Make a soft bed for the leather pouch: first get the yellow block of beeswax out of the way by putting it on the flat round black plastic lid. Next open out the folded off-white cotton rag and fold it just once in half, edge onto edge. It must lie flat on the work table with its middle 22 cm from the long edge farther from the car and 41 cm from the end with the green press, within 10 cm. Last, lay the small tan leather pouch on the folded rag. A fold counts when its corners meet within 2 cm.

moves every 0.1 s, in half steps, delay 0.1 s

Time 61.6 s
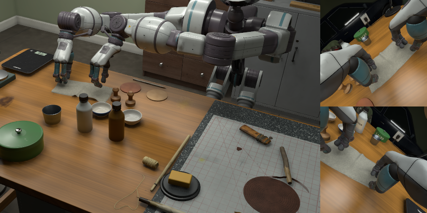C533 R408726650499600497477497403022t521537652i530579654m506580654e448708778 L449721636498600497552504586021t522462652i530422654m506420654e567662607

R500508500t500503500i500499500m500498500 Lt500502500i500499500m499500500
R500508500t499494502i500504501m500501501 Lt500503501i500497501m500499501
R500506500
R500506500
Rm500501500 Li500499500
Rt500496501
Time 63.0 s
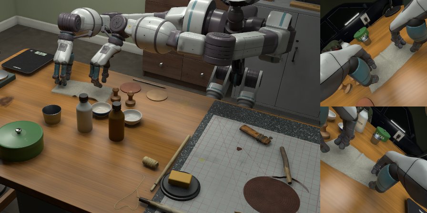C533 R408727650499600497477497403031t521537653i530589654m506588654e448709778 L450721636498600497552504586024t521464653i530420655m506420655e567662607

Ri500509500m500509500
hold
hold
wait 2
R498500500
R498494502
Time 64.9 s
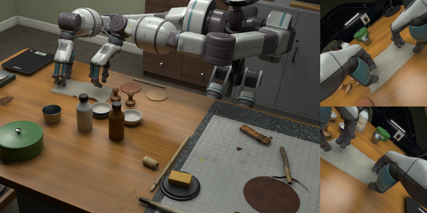C533 R408727651499600497477497403045t521533654i530599654m506599654e449711779 L450720636498600497552504586024t521464653i530420655m506420655e567662607

Ri500511500m500513501
Ri500506500m500509499
Ri500505500
Ri500505500
Ri500503500
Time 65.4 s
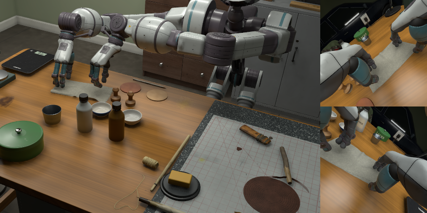C533 R408727651499600497477497403062t521533654i530615655m506616654e449711779 L450720636498600497552504586024t521464653i530420655m506420655e567662607

Rm500501500
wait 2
R500498498
R500492500500498500500
R500492500
R500494500500500500500
hold
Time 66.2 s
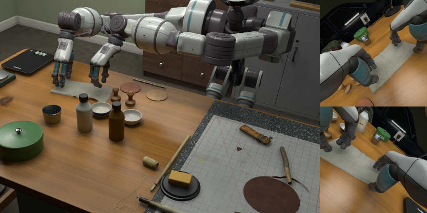C533 R408726651499600497478497403065t521533654i530618655m506618654e448710779 L449721636498600497552504586024t521464653i530420655m506420655e567662607

hold
R498502500498500500500t500498499i500498500m500498500
R498500498t500502499i500495500m500494500
R498500498t500501500i500492500m500491500
Rt500499500i500490500m500490500
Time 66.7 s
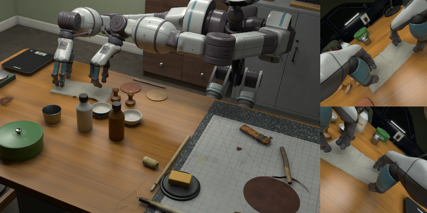C533 R408726651499600497477497403063t521532653i530616655m506616654e449710779 L449721636498600497552504586024t521464653i530420655m506420655e567662607

R498502498t500499500i500489500m500489500
R498500498t501500500i500489500m500489500
R498500498t500499500i500489500m500489500
Rt500500501i500489500m500489500
R500500498t500501500i500489500m500489500
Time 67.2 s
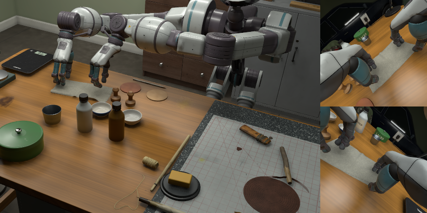C533 R407726651499600497477497403046t522532653i530599655m506599654e448710778 L449721636498600497552504586024t521464653i530420655m506420655e567662607

R498500498t500502500i500489500m500489500
R498500498t500504500i500489500m500489500
Rt500503499i500499500m500501500
Rt501512497i500495498m500499499
Rt500501500i500497500m500497500
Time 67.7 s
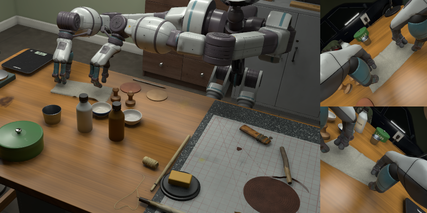C533 R407726650499600497477497403028t521535653i530584655m506584654e448709778 L449721636498600497552504586024t521464653i530420655m506420655e567662607

Rt500502500i500496500m500497500
Rt501508498i500492499m500495499
Rt500497500i500500501m500499500
Rt499495501i500501501m500498501
Rt499492502i500503501
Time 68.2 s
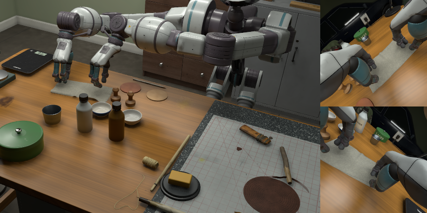C533 R407726650499600497477497403015t522544651i530577654m506581654e448709778 L449721636498600497552504586024t521464653i530420655m506420655e567662607

hold
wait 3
R500498502
hold
hold
hold
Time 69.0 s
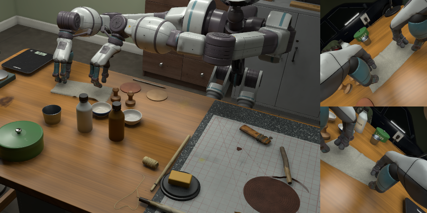C533 R407726651499600497477497403023t521536653i530580655m506580655e448709778 L449721636498600497552504586024t521464653i530420655m506420655e567662607

R500506498
R500510498498500500500
R500510500
R500508500
hold
hold
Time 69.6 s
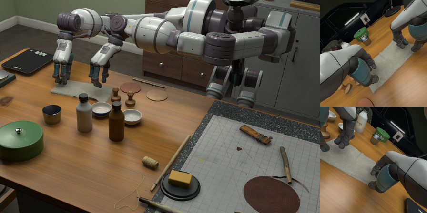C533 R407727650499600496477496403023t521536653i530580655m506580655e449711779 L449721636498600497552504586024t521464653i530420655m506420655e567662607

hold
Ri500507500m500507499
hold
Ri500508500m500508499
Ri500509500m500509500
Ri500509500m500510501
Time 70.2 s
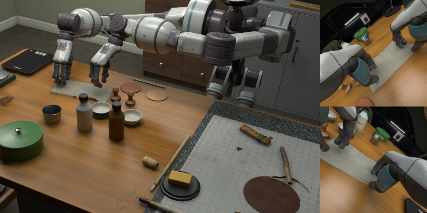C533 R407727650499600496477496403031t521536653i530588655m506588654e448710778 L450721636498600497552504586024t521464653i530420655m506420655e567662607

Ri500510500m500510501
Ri500509500m500509500
hold
hold
hold
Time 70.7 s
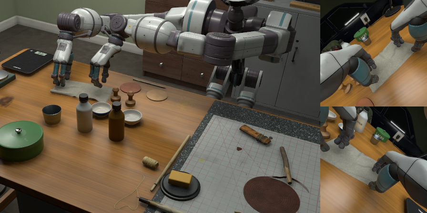C533 R407727650499600496477496403045t521536653i530601655m506601654e448710778 L450720636498600497552504586024t521464653i530420655m506420655e567662607

hold
R500504500502500500500
R500504500504500500500
hold
hold
Ri500510500m500510500
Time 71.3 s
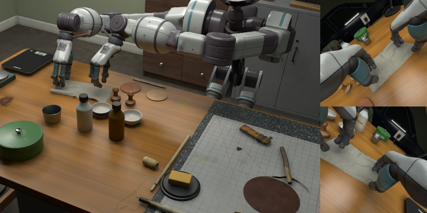C533 R407727650499600498477498403045t521536653i530602655m506602654e448709778 L450721636498600497552504586024t521464653i530420655m506420655e567662607

Ri499505501m500514501
Rm500514501
Ri500502501m500514500
Ri500504500m500514499
Ri500504500m500512499
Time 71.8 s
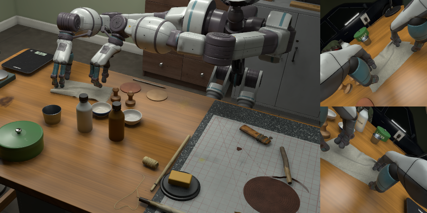C533 R407727650499600498477498403056t521536653i529608656m506618655e448709778 L450721636498600497552504586024t521464653i530420655m506420655e567662607

Ri500504500
hold
Ri500503500
Ri500503500
Ri500503500
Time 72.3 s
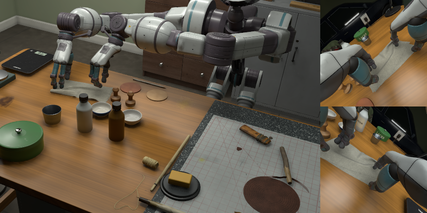C533 R407727650499600498477498403065t521536653i529614656m506630654e448709778 L450721636498600497552504586024t521464653i530420655m506420655e567662607

Ri500503500
Ri500503500
Ri500503500
Ri500504499
Ri500505499
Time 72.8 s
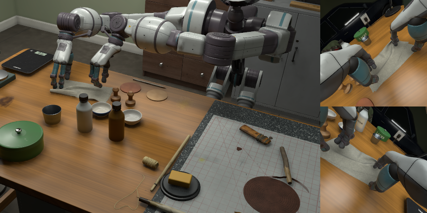C533 R407727650499600498477498403068t521536653i530619656m506630654e448709778 L450721636498600497552504586024t521464653i530420655m506420655e567662607

hold
R500494500i500502500
R500486500i500502499
R500480498i500503499
R500482498
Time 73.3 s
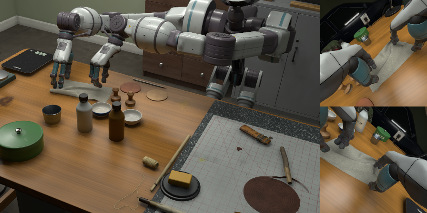C533 R407726650499600498477498403071t521536653i530624655m506630654e448708778 L449721636498600497552504586024t521464653i530420655m506420655e567662607

R500488500i500500501
Ri500499500
Ri500501500
hold
Rt500495500i500499500m500499500
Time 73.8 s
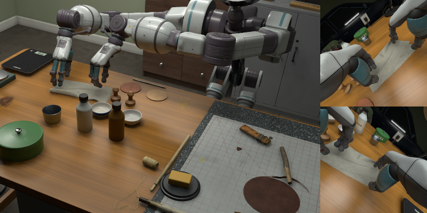C533 R407724650499600498477498403072t521536653i530626654m506630654e447707778 L449721636498600497552504586024t521464653i530420655m506420655e567662607

R502498500t500498500i500493500m500495500 L508500501500504500500
R504496498i500491500m500492500 L520498502500510500500
R508496495t500499500i500490500m500490500 L530496501502516500500
R514498495i500490500m500489500 L538496500502518500500
R519500492i500490500m500489500 L536498500502516498500
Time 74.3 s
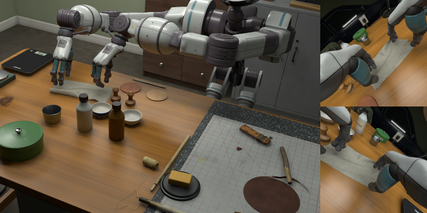C533 R408723650499600498477498403066t521533653i530617655m506622654e447707778 L453720637498600497557504582024t521464653i530420655m506420655e571662604

R523500492t500495500i500490500m500489500 L526498501502512498500e528492477
R525502489t500495500i500489500m500489500 L514500501502508500500
R525504489t500495500i500489500m500489500
R523502490t500496500i500489500m500489500
R521502492t500496500i500489500m500489500
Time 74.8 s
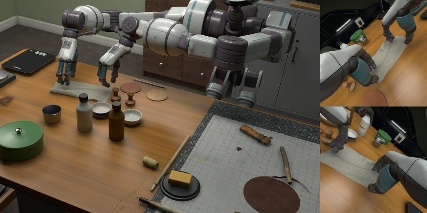C533 R414723647499600498477498403054t521528653i529600655m506604654e447706778 L459720637498600498565503576024t521464653i530420655m506420655e577661598

R517502492i500489500m500489500
R514504495i500489500m500489500
R508504497t500499500i500495500m500489500
R504506500i500495500m500490500
R500506500i500496500m500495500
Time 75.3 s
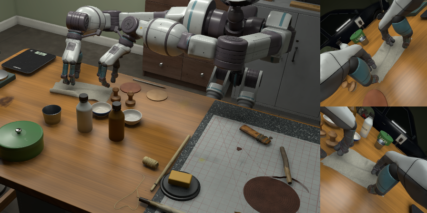C533 R418724646499600498477498403042t521524653i529584655m506587654e447706777 L459720637498600498565503576024t521464653i530420655m506420655e577661598

Rt501502500i500499500m500501500
R500504500t501510499i500495499m500499500
R500504500t500503500i500499500m500498500
R500504500t500504500
Rt500504500
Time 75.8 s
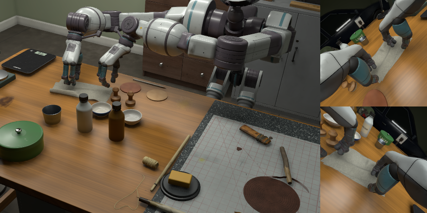C533 R418725646499600498477498403031t522529653i529579654m506582654e447706778 L459720637498600498565503576024t521464653i530420655m506420655e577661598

Rt500505500
Rt500505500
Rt500505499i500496499m500498500
R500504496t500501500i501500500m500500501
R499508492t500503500i500498500m500499500
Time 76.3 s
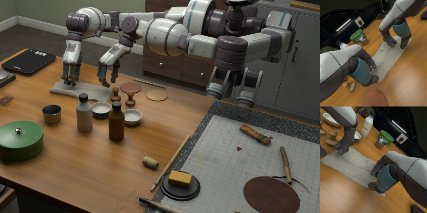C533 R418725646499600498477498403025t522535653i529580655m506580654e447707778 L459720637498600498565503576024t521464653i530420655m506420655e577661598

R499510492t500500501i500502501m500501500
R500510496i500501500
hold
R500504500
L500500500
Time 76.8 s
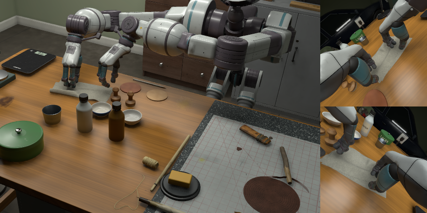C533 R418727644499600498477498403023t522536653i530580655m506580655e447705777 L459720637498600498565503576024t521464653i530420655m506420655e577661598

Rt500499500
Ri500504500m500505500
Ri500508500m500508499
Ri499514502m500512503
Ri499514502m501513503
Ri499514501m500514503
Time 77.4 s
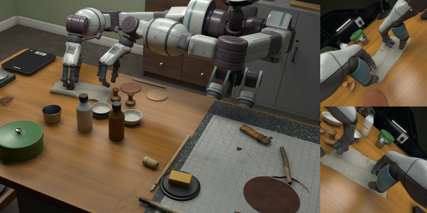C533 R418727644499600498477498403034t522536653i529591656m506590656e447705777 L459720637498600498565503576024t521464653i530420655m506420655e577661598

Ri500514500m500514502
Ri500514500m500514502
Rm500514501
Ri500507500m500514501
Ri500506500m500513500
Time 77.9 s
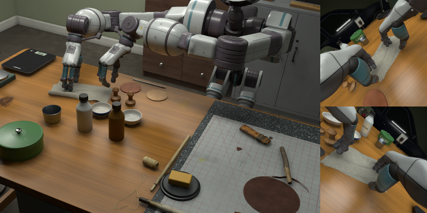C533 R418727644499600497477497403053t522535653i529610656m506607658e447706777 L459720637498600498565503576024t521464653i530420655m506420655e577661598

Ri500505500m500512499
Ri500505500m500511499
Ri500505499m500511498
Ri501506499m500510498
Ri501506499m500507498
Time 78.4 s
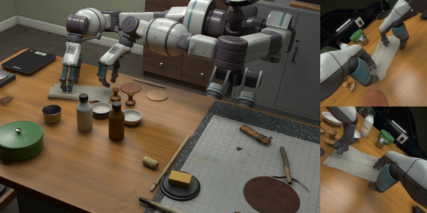C533 R418727644499600498477497403066t521535653i529619656m506625656e447706777 L459720637498600498565503576024t521464653i530420655m506420655e577661598

Ri500503500
Ri500504499
R501504510i500506499
R504504524
R508504535i500504499
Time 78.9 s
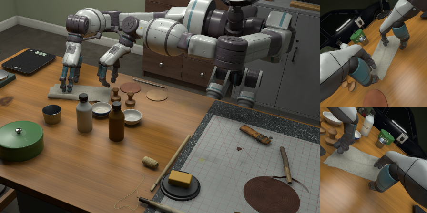C533 R418727646499600498477498403071t522537653i530627654m506630655e447706778 L459720637498600498565503576024t521464653i530420655m506420655e577661598

R508504539i500499501
R508502539t499498500
R508502537502500500500i500499500
R508500533i500503499
R507494529
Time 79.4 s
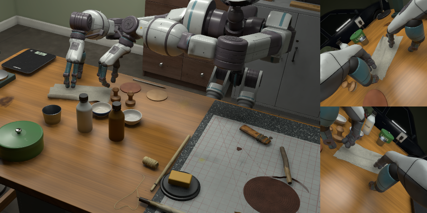C533 R420727655499600498477498403070t521537653i530625655m506630655e452719781 L459720637498600498565503576024t521464653i530420655m506420655e577661598

R504484520
R501476508500500500500
R500480500
hold
hold
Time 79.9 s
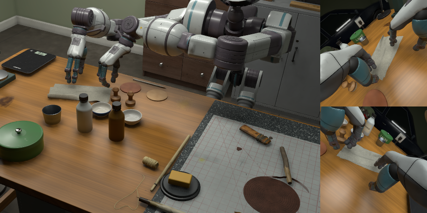C533 R421724659499600498477498403074t521536653i530630653m506630655e454721782 L459720637498600498565503576024t521464653i530420655m506420655e577661598

hold
R488496485500496500500t500495500i500498501m500498500 L498506498500496500500
R477494470500490500500t500498500i500494501m500495500 L495512494500492500500
R470494461498486500500t501497500i500491501m500491500 L495516492500490500500
R470496461498486500500t501500500i500490500m500490500e476442484 L495516494500490500500
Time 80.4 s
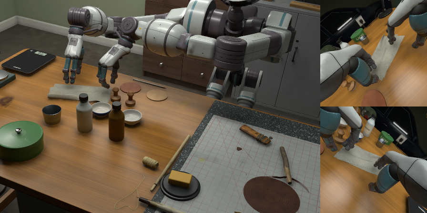C533 R418723655499600498482498402072t521533653i530625655m506626655e451716781 L458721636498600498562503579024t521464653i530420655m506419655e576661599

R470496463498486500500t500503500i500490500m500489500 L496516496500490500500
R472496465498488500500i500490500m500489500 L496514498498492500500
R474502465498488500500t500503500i500490500m500489500 L498514498
R474502466498488500500t500498500i500490500m500489500 L498512498500498500500
R475506468498490500500t500498500i500489500m500489500 L500512498
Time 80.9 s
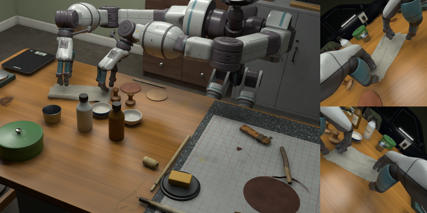C533 R410722645500600497494497400053t521535653i530609655m506609655e445700776 L457725635498600497557503582024t521464653i530420655m506420655e574663601

R475506468498490500500t500499500i500489500m500489500 L500510500
R477506470498490500500t500499500i500489500m500489500 L500508500
R479504474498490500500t500500501i500489500m500489500 L500508500
R486504483t500501500i500489500m500489500 L500506498
Rt500502500i500489500m500489500 L500504500
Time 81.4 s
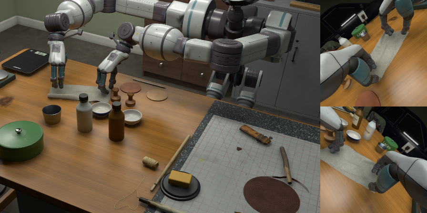C533 R404723638500600496503496400038t521533653i530591655m506592655e442675771 L457728635498600498556503583024t521464653i530420655m506420655e573665600

Rt500500499i500499500m500500499
Rt501507498i500497499m500499499 Lm499500500
Rt500499500i500497500m500498500
Rt500500501i500495500
Ri500496500m500496500 Li500493500m501493499
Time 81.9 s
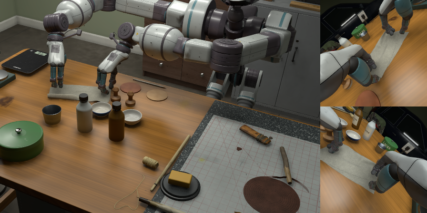C533 R404723637500600496503496400027t522537652i530583655m506585654e442672770 L457728635498600498556503583024t521464653i530420655m505420655e573665600

Rt500502500m500499500 Li500492500
Rt501512497i500492498m500496499 Li500491500m501492500
Rt500500499i501500500m500498500 Li500490500m500490500
Rt500497500 Li500490500m500490501
Ri500504501 Li500490500m499490500
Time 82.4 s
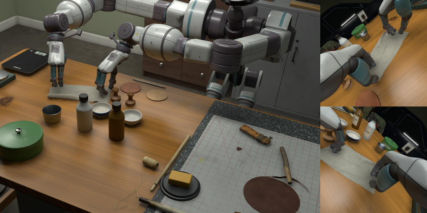C533 R404723637500600496503496400018t522540652i530578654m506580654e442672770 L457728635498600498556503583036t521464653i530407655m506408654e573665600

Rt500497501 Li500492500m499491500
hold
hold
hold
hold
R500508500
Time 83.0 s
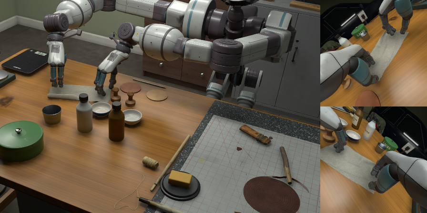C533 R404723637500600496503496400024t521536653i530580654m506581654e442672770 L457728635498600498556503583046t521464653i530398655m505397654e573665600

R500514500 L500504498502500498500
R500518500
R498516500
R500514500
R500510500
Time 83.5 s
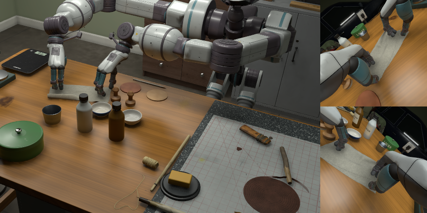C533 R404727637500600496503496400024t521536653i530580654m506581654e442673770 L457728635500600499556501583046t522464653i530398655m505397654e573665600

R500506500
hold
hold
Li500489500m500487501
Li499496501m501486501
Li499498501m501486500
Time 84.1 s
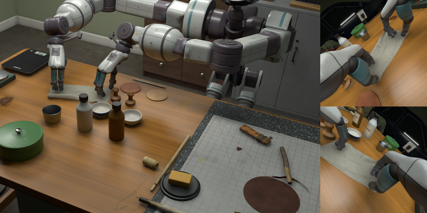C533 R404727637500600496503496400024t521536653i530580654m506581654e442673770 L457728635499600499556501583052t522464653i530392655m505391655e573665600

Li500500501m500486499
Li500497500m500487499
Li500496500m500490499
Li500496500m500494500
Rt500500501
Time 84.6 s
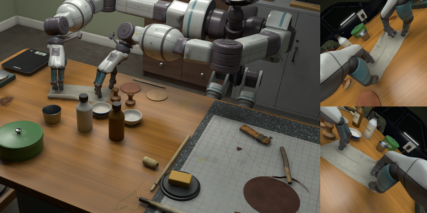C533 R404727637500600496503496400024t521536653i530580654m506581654e442673770 L457728635499600499556501583063t522464653i529389656m506372654e573665600

Li500497500
hold
Li500497500
hold
Rt500499500i500508500m500508500 Li500498500
Li500498500
Ri500509501m500508500 Li500498500
Ri500510500m500509500 Li500498500
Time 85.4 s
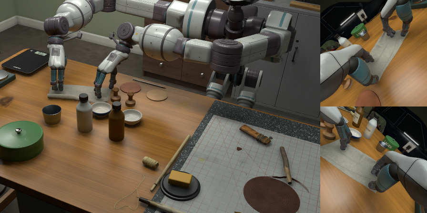C533 R404727637500600496503496400032t521536654i530588655m506588654e442673770 L457728635499600499556501583068t522464653i529382656m506369654e573665600

Ri500510500m500509500 Li500497500
Ri500509500m500510500 Li500497500
Ri500507500m500508500 Li500496499
Ri500505500 Li500495499
hold
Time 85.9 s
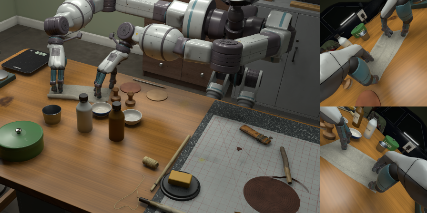C533 R404727637500600496503496400044t521536654i530600655m506601654e442673770 L457728635499600499556501583070t522464653i529378655m506369654e573665600

Li500497499
Li500496499
hold
hold
hold
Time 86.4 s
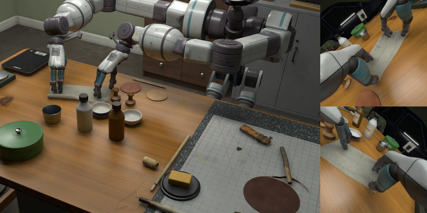C533 R404727637500600496503496400046t521536654i530602655m506602654e442673770 L457728635499600499556501583073t522464653i529373654m506369654e573665600

R498506498502500500500
R500506498504500500500
hold
hold
R498504500
